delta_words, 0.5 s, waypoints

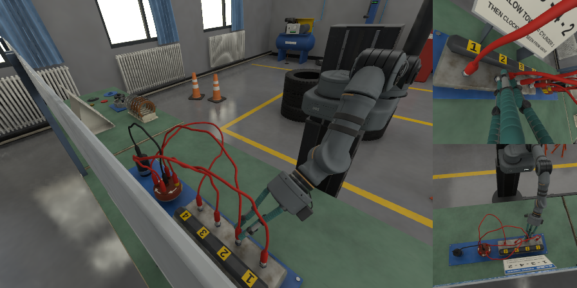R 38 515 309, -74 63 -24, -61 -77 -18, 20. Base. Camera 619, -4 57 82, 100 7 0

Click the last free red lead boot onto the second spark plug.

R down 25 tipright 1 close 20 B500500500
